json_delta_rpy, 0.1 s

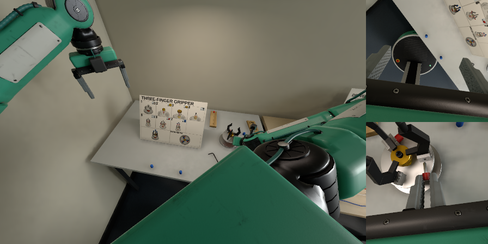R 280 -562 75, 46 -41 -79, -72 -69 -6, 10. L 579 -51 469, 0 0 -100, 0 -100 0, 110. Base. Camera 120 -48 706, 56 -39 -73, -57 -82 0

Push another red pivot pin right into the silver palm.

{"right": {"position": {"x": 0.8, "y": -0.6, "z": 0.0}, "rotation": {"roll": -0.3, "pitch": -0.4, "yaw": 0.0}, "grip": 0.00}}
